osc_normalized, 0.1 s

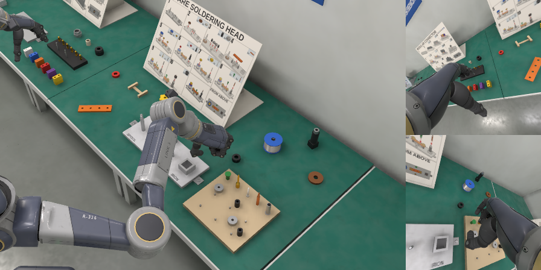R 638 -254 102, 0 0 -100, 88 -48 0, 30, tips 15 16 108, 15 78 111, 6 44 74, -10 40 65, -21 39 59. L 477 397 193, 0 0 -100, -97 -26 0, 96, tips 15 12 123, 21 -106 124, 4 -106 125, -13 -107 122, -28 -104 102. Base. Camera 52 -835 1097, 46 48 -74, 72 -69 0

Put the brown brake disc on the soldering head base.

[0.005, -0.014, 0.005, 0.000, 0.010, 0.010, 0.35, 0.000, 0.000, 0.000, 0.000, 0.000, 0.000, 0.000, 0.000, 0.000, 0.000, 0.000, 0.000, 0.000, 0.000, 0.000, 0.000, 0.000, 0.000, 0.000, 0.000, 0.000, -1.00, 0.000, 0.000, 0.000, 0.000, 0.000, 0.000, 0.000, 0.000, 0.000, 0.000, 0.000, 0.000, 0.000, 0.000, 0.000, 0.000, 0.000, 0.000]
